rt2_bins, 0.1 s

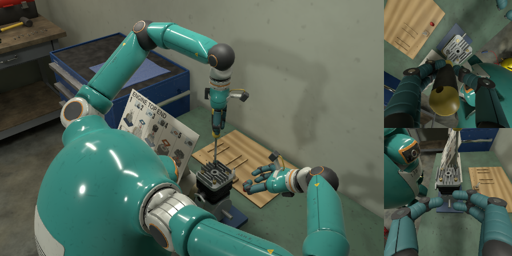R 319 -217 287, -7 83 -56, 100 7 -1, 16, tips 0 -17 129, 12 16 130, -12 16 131. L 340 -53 373, 1 0 -100, -77 -63 -1, 15, tips 0 17 145, 12 -12 145, -12 -19 147. Base. Camera -285 -659 1017, 52 61 -60, 76 -65 0

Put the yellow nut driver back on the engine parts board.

0 128 128 128 128 128 128 223 128 128 128 128 128 128 128 128 128 128 128 128 128 128 128 254 128 128 128 128 128 128 128 128 128 128 128 128
